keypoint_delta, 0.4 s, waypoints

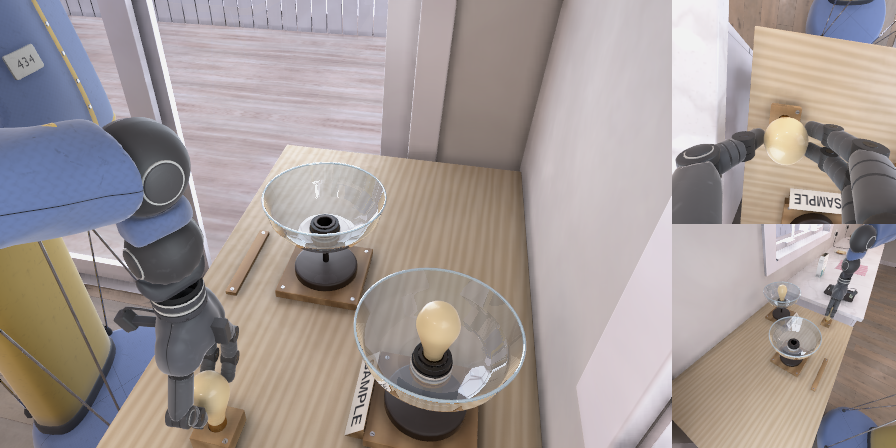R -181 602 387, -1 100 0, 16 0 99, 48, tips 0 -35 176, 15 36 178, -15 36 178. Base. Camera 713, -1 63 78, 100 1 0

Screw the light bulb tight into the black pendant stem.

R506442514507501513496501484t500513497i500490498m500490498 B500500500
